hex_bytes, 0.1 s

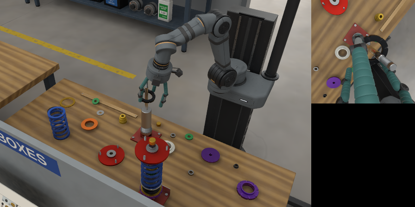R 3 885 1075, -16 98 13, -76 -21 61, 91. Base. Camera 1159, 2 65 76, 100 -2 0

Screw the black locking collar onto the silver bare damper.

8007E48807EE7F47FF4E0800800800
